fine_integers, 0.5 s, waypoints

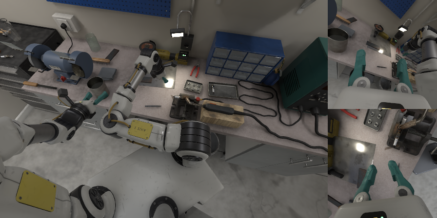R 450 -315 209, 0 -39 -92, -98 19 -8, 27. L 437 26 316, 64 -71 -29, -64 -70 32, 72. Camera -1 -34 812, 41 -25 -87, -52 -85 0
45012,-31470,20901,17904,-22176,4508,2695,43650,2634,31608,20357,-5213,12943,7200

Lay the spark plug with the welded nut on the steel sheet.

41488,-33229,11237,9897,-23882,5098,2695,43658,2614,31602,20348,-5220,12954,7200
